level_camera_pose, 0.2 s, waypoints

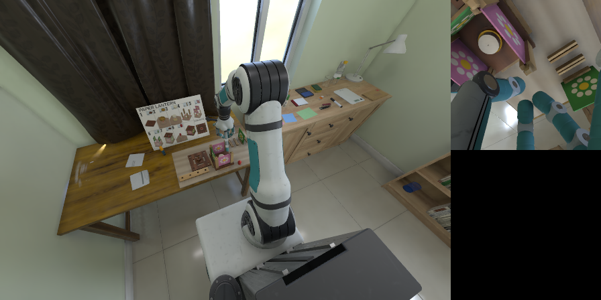R 4 680 618, 6 100 2, 92 -6 38, 14, tips 0 -15 146, 109 -35 133, 9 12 147, -9 12 147, -113 -37 129. Base. Head -22 53. Camera 1621, 0 80 60, 100 0 0
R501670405506600502592494538014t500500500i500500500m500500500r500500500l500500500 B500500500 E500500

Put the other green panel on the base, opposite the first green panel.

R512670415506600502592493538014i503499497l501500500
